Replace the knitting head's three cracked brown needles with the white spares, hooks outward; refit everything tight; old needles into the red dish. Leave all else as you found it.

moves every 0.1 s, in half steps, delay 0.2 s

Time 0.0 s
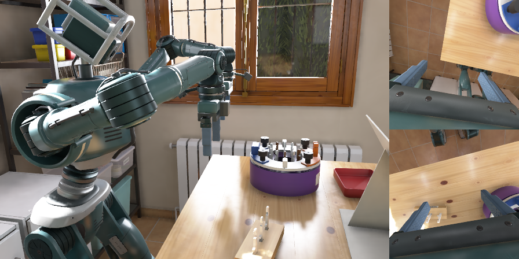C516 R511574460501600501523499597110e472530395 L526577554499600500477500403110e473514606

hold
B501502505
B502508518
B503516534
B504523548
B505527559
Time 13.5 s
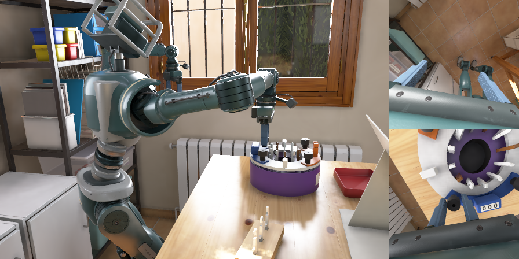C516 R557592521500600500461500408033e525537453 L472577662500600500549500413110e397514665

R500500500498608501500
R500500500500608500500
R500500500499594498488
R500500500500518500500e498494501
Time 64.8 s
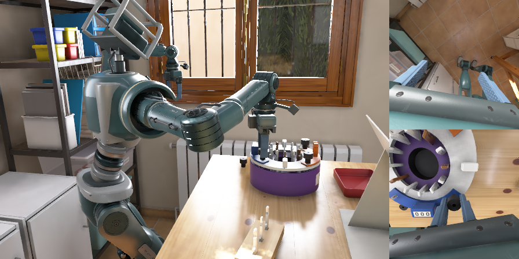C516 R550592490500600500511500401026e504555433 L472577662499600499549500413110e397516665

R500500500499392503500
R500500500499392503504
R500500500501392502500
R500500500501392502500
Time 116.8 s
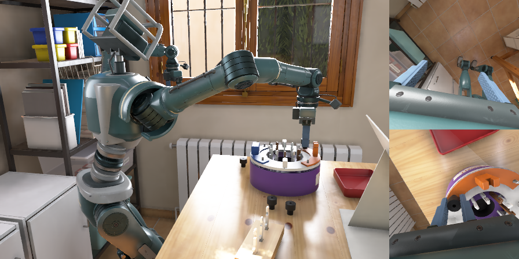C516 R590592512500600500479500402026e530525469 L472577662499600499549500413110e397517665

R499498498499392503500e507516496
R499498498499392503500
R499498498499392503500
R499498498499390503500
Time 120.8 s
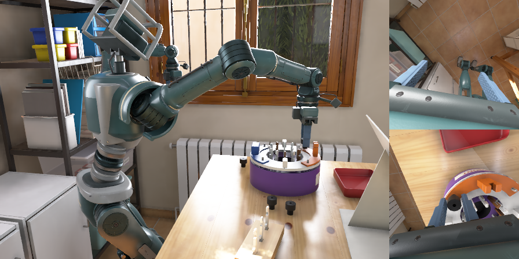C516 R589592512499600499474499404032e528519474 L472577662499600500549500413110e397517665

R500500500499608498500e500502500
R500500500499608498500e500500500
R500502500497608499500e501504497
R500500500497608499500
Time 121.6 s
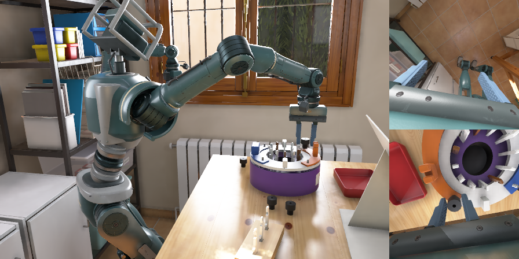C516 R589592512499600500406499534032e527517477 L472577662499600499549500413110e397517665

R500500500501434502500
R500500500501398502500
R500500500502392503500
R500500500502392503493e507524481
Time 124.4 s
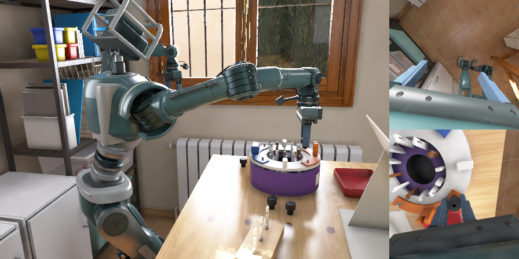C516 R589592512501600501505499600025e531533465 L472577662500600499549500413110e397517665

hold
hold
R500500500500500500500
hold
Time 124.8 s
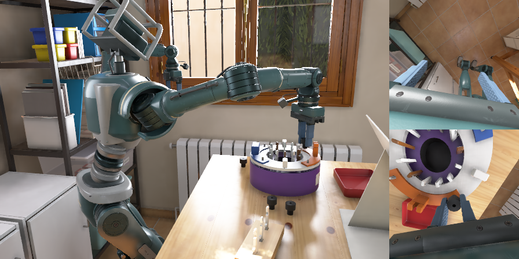C516 R589592512500600501467499594025e531533466 L472577662499600499549500413110e397517665

hold
R502500499500546500510
R502500499499592498507
R501500502499608498500e498494501
R499498503499608498500
R500500500499608498500
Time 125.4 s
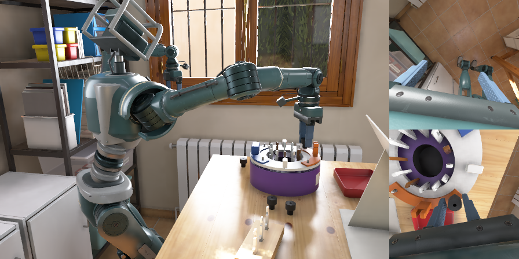C516 R589592512500600501490499600035e531532466 L472577662499600499549500413110e397517665

R500500500499610498500
R500500500499610498500e497494502
R500500500499608498500
R500500500499608498500
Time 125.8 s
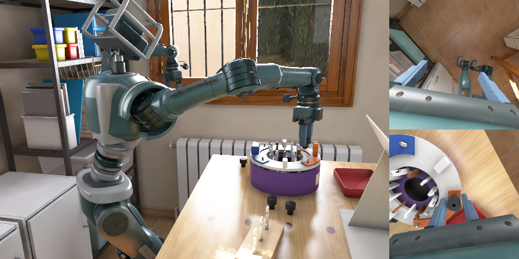C516 R589592512500600500574500567032e530530467 L472577662499600499549500413110e397517665

R500498500499608498500
R500500500499608498500
R500500500499608498500e499490506
R500500500498608497500
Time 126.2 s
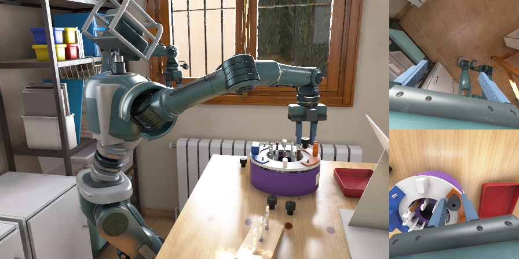C516 R589592512500600500600499491032e530527468 L472577662499600499549500413110e397517665

R499500498499608498500
R500500500499608498500
R500500500499608498500e498486511
R500500500499608498500
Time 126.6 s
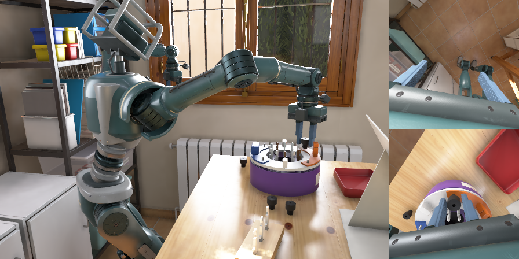C516 R589592512500600499561499421032e529524470 L472577662499600500549500413110e397517665

R500500500499608498500
R498498501499610498500e498486511
R498500501499608498500
R500502500497608499500
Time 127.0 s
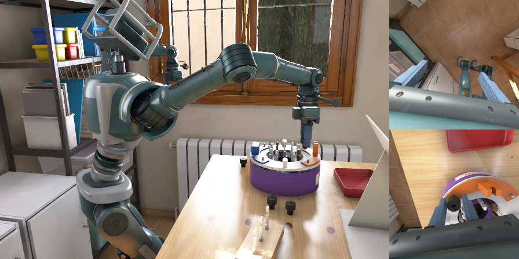C516 R589592512500600499484499401032e529521473 L472577662499600499549500413110e397517665

R500500500497608499500e499496506
R501498502499608498500
R499500498499608498500e500502496
R500498500499608498500
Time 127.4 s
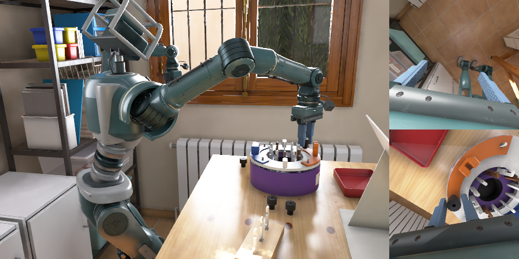C516 R589592512499600499416499445032e528519475 L472577663499600499549500413110e397517665

R500502500499608498500e498490508
R501500502499608498500
R500502500499594498488
R500500500500518500500
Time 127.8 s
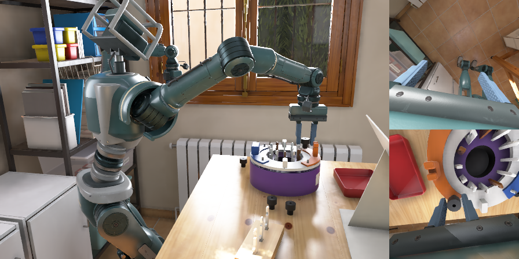C516 R589592512499600501403499524032e528517476 L472577662499600500549500413110e397517665

R500498500501436502500
R500498500501398502500e506522480
R500498500501390502500
R500498500502390503492
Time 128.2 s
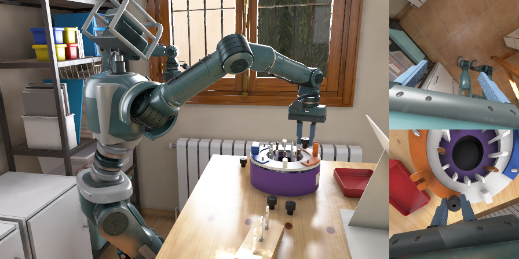C516 R589592512500600500408499539026e527516477 L472577662499600499549500413110e397517665

R500498500502392503500
R500498500500392504500
R499498498500392504500e507520489
R499498498500392504500
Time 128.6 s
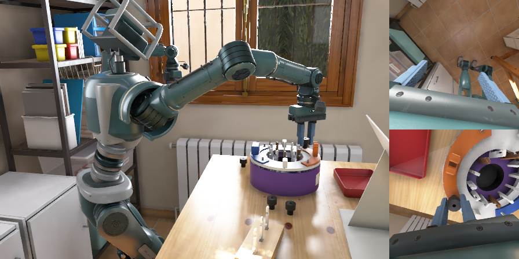C516 R589592512500600500409500458026e528520473 L472577662499600499549500413110e397517665

R499498498499392503500
R499498498499392503500
R499498498499392503500e505516492
R499498498499392503500
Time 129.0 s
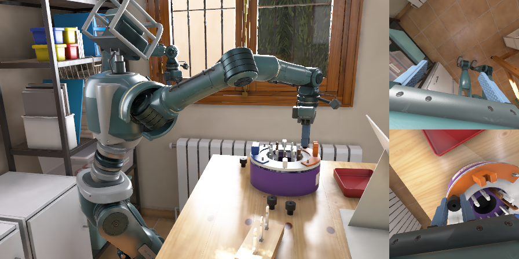C516 R589592512500600500469500405026e529524470 L472577662499600499549500413110e397517665

R499498498499390503500
R499498498501392502500
R499498498501392502500e501514490
R499498498501392502500
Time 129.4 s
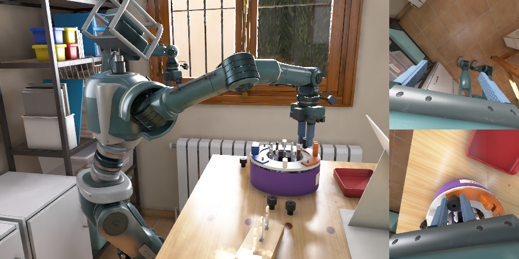C516 R589592512500600499549499413026e530527469 L472577663499600499549500413110e397517665

R499498498501392502500
R499498498499392503500
R499500498500390504500e504516495
R499500498500390504500
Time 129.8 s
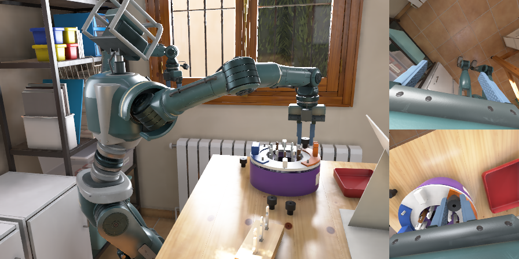C516 R589592512502600500594498467026e530529467 L472577663499600499549500413110e397517665

R501500497500392504500
R500500500500392504500e499496503
R500500500499392503500
R500500500499392503500
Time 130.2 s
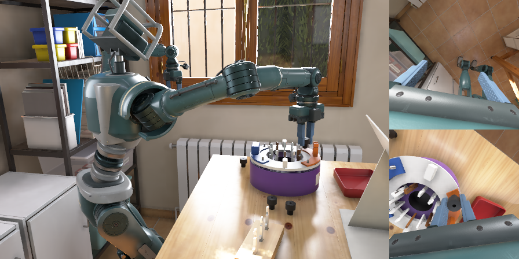C516 R589592512502600500583498556026e531532466 L472577663499600499549500413110e397517665

R500500500499392503500
R500500500499392503500
R500500500500398504500
R500500500499436503500e503510501
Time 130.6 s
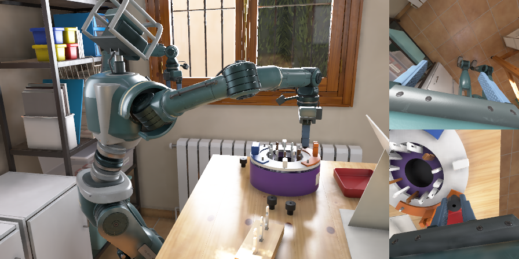C516 R589592512501600501516499599026e531532465 L472577662499600499549500413110e397517665

hold
hold
R500500500500500500500
R500500500500508500510
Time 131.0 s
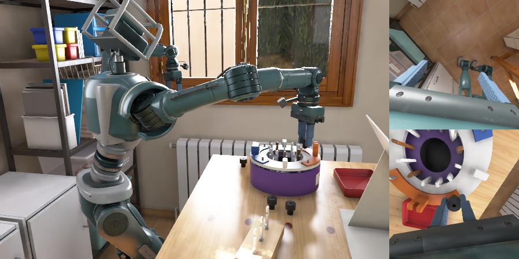C516 R589592512500600501467499595026e531534465 L472577662499600499549500413110e397517665

R500500500500546500507
R500500500500586500500e497482507
R500500500499604498500
R500498500499606498500
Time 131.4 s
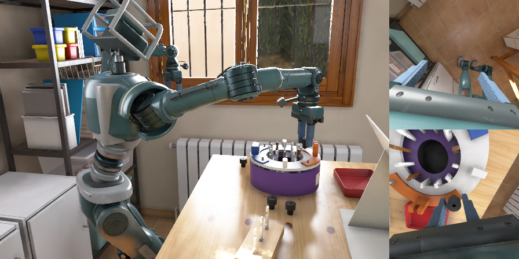C516 R589592512500600501482499598033e531533466 L472577662499600499549500413110e397517665

R500500500499606498500
R502500499499608498500
R500500500499608498500
R500498500499608498500
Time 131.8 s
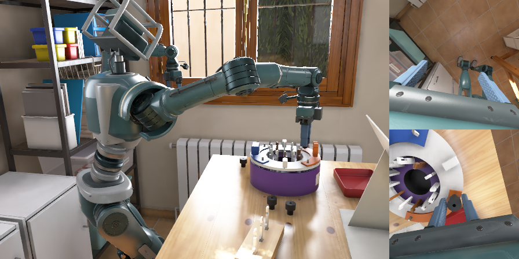C516 R589592512501600501549499587033e530529467 L472577662499600500549500413110e397517665

R500500500499608498500
R500500500499608498500e497490507
R500500500499606498500
R500500500499606498500e499492506
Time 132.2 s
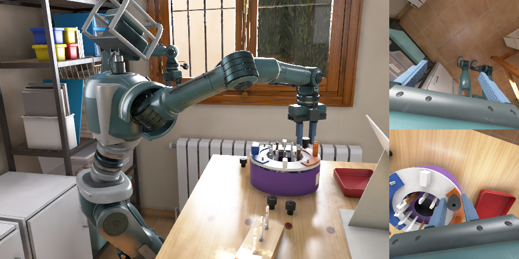C516 R589592512501600500599499513033e529525469 L472577662499600499549500413110e397517665

R500498500499608498500
R500500500499608498500
R500500500499608498500e498488511
R500500500499608498500
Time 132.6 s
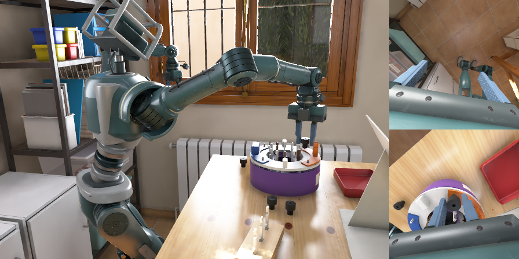C516 R589592512500600499577499436033e529523471 L472577662500600500549500413110e397517665

R500500500499608498500
R498500501499608498500
R498500501497606499500e498488511
R500500500497592499488
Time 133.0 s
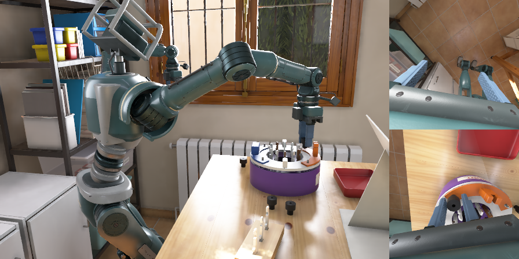C516 R589592512500600499506500400033e528520474 L472577662499600499549500413110e397517665

R502500499500516500500
R500500500500436500500e504516483
R502500499501398502500
R502500499501392502500
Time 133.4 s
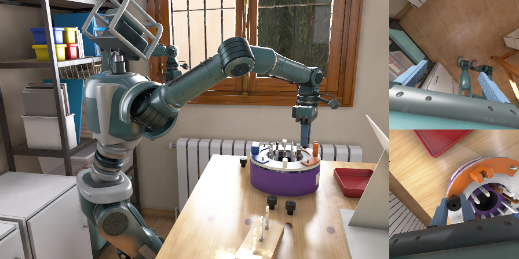C516 R589592512499600499455499411026e528518475 L472577663499600499549500413110e397517665

R502500499501392502492
R502498499501392502500
R502498499501392502500
R500498500501392502500
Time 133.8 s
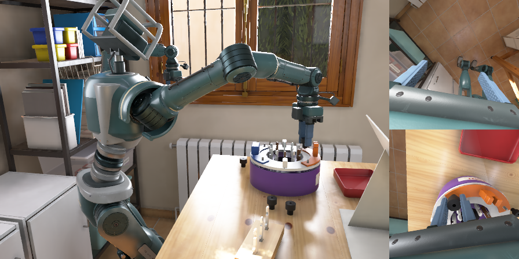C516 R589592512500600499522499402026e529522472 L472577662499600499549500413110e397517665

R500498500502392503500e503520486
R500500500502392503500
R500500500502392503500
R500500500502392503500
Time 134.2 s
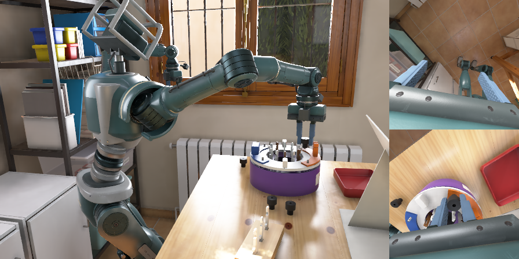C516 R589592512501600499591499459026e529525469 L472577662499600499549500413110e397517665

R500500500502392503500
R500500500502392503500
R500500500500394504500e504518495
R500500500501394502500
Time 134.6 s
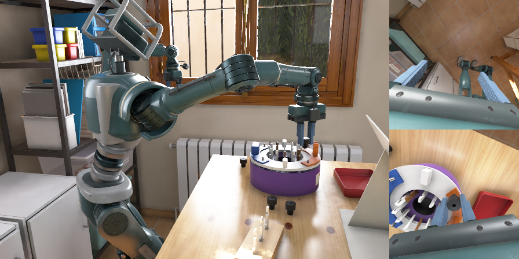C516 R589592512502600500592498539026e530528467 L472577662499600499549500413110e397517665

R500500500501392502500
R498500501501392502500
R498500501501392502500
R500500500501400502500
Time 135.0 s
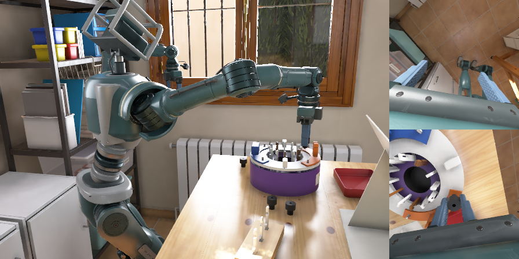C516 R590591512501600501535499594026e530531466 L472577662499600499549500413110e397517665

R499496498500438500500e503508498
R499494498500478500500
hold
hold
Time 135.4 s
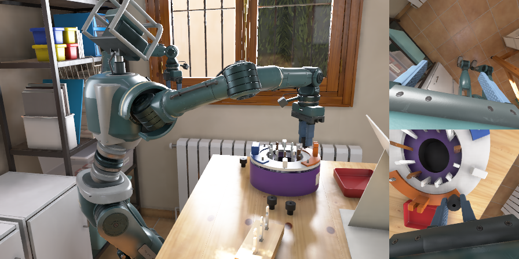C516 R590591512500600501469499595026e531532466 L472577663499600499549500413110e397517665

R500486500
R500472500
R498448501
R498432501
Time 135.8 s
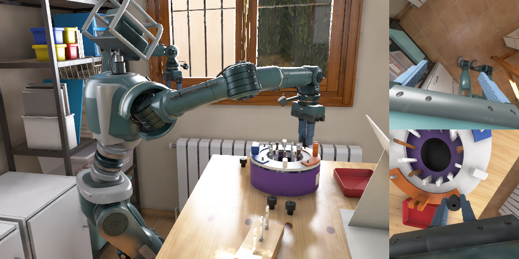C516 R590591512500600501467499594026e531532466 L472577662499600499549500413110e397517665

R500438500
R500450500
R501450502498500501500
R501444502
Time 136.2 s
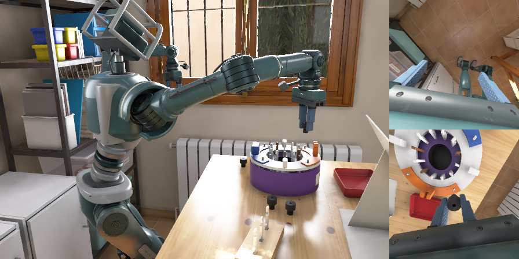C516 R589577512500600501467499595026e529528467 L472577662499600499549500413110e397517665

R500452500
R500468500e500496504
R500486500e503502501
hold
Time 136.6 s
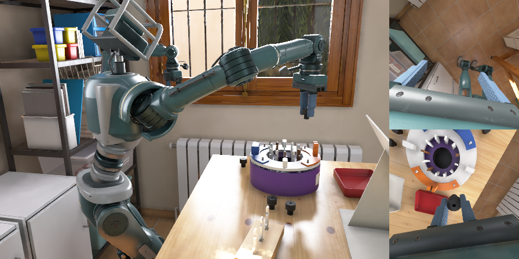C516 R589566512500600501467499594026e529523470 L472577663499600499549500413110e397517665

hold
hold
R493494485500518500500
R485494465500540500500
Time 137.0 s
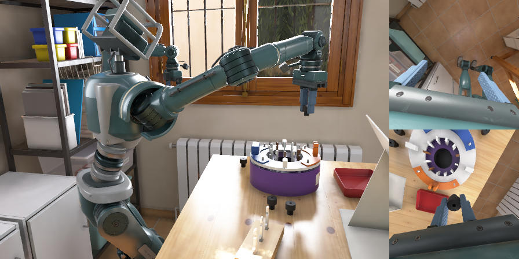C516 R589564512500600501467499595026e529524470 L472577662499600499549500413110e397517665

R473510434499566498500
R462530410499586498500
R455546398499596498500
R454554397499598498500e450572406
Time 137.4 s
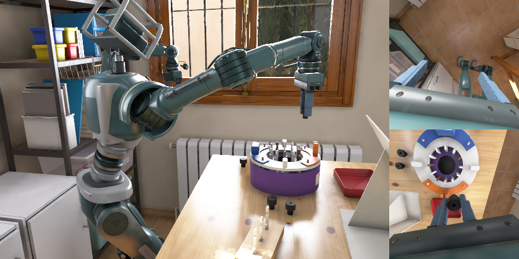C516 R586565505500600501496499600026e525524463 L472577663499600499549500413110e397517665

R455558398499596498500e452588417
R456560400498596501500e453604430
R456564400498596501500
R457566402497592499500
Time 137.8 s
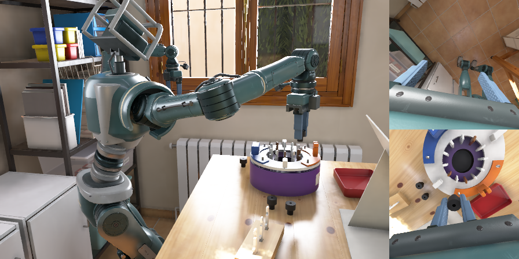C516 R575578480501600501570498571026e514539442 L472577662499600499549500413110e397517665

R462562413497584499500e453616475
R465556423498576501500e451580482
R465558423498576501500e443556481
R462568418498584501500e432544479
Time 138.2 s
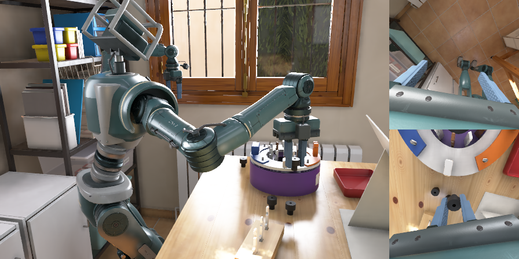C516 R566592461502600501599498513026e504567433 L472576662500600499549500413110e397517665

R463572419497582499500e428524477
R470566434497566499500e440516484
R480554453497542499500
R489540476500520500500
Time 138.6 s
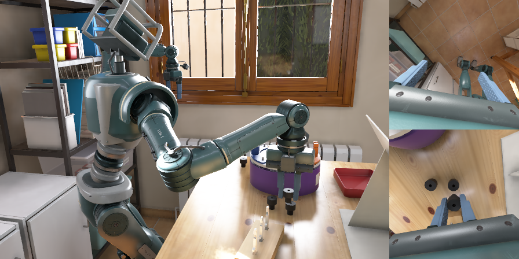C516 R558607444501600500589499454026e490576429 L472577662499600499549500413110e397517665

R495526492
hold
hold
hold
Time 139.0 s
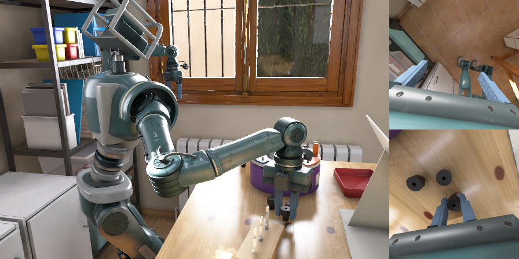C516 R556615439501600500582499442026e484579428 L472577662499600499549500413110e397517665

R502502499
R502506499
R500510500
R500512500
R500512500
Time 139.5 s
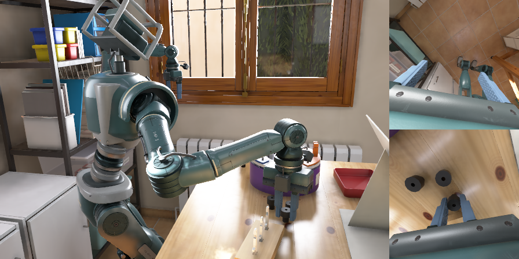C516 R556616439500600500582499442026e484580428 L472577662499600499549500413110e397517665

R500510500
R500500500
hold
hold
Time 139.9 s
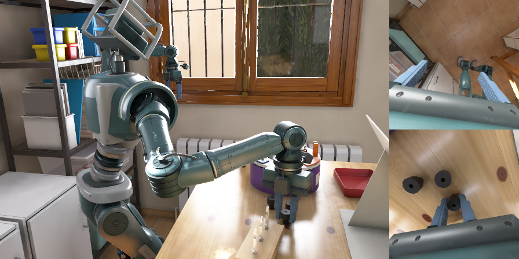C516 R556617439501600499582499443026e484580428 L471577663500600499549500413110e397517665

hold
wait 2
R500500500500500500513
hold
hold
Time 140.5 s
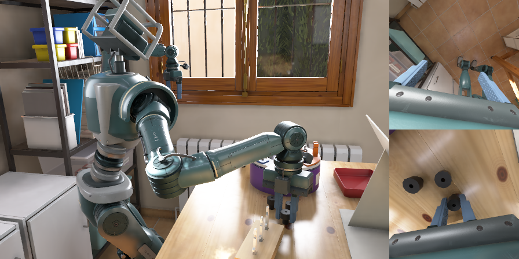C516 R556617439500600500582499443026e484580428 L472577662499600499549500413110e397517665

hold
R500494500
R500474500
R500450507500504500500
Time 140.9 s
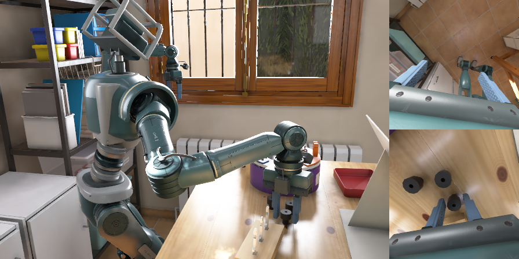C516 R556617439501600500582499443039e484580428 L472577662499600499549500413110e397517665

R497432528499518498500
R493424552499536498500
R491428579498548501500
R489438602500556500524
